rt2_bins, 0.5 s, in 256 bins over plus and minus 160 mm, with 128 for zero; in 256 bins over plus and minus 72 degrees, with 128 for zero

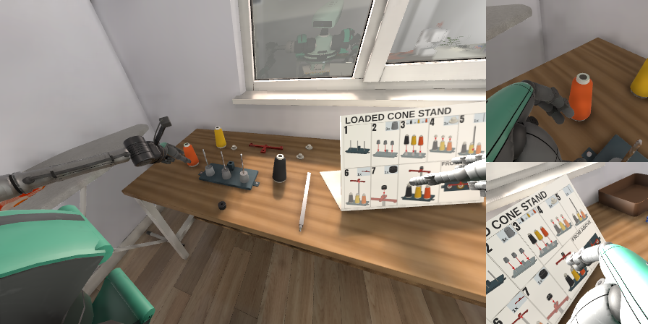R 551 -129 238, 46 55 -70, 77 -64 1, 96, tips 15 -12 123, 23 106 124, 6 106 125, -10 40 66, -21 39 60. L 457 555 132, 59 -14 -79, -25 -97 -1, 51, tips 15 -14 124, 24 -80 125, 6 -80 126, -10 -40 66, -22 -39 60. Base. Head 33 28. Camera 164 49 484, 63 47 -61, 53 -84 -11

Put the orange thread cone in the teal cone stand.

0 128 128 128 128 128 128 0 128 128 128 128 128 128 128 128 128 128 128 128 128 128 128 145 198 137 125 118 129 120 128 128 128 128 128 128 128 128 128 128 128 128 128 128 128 128 128 128 128 128
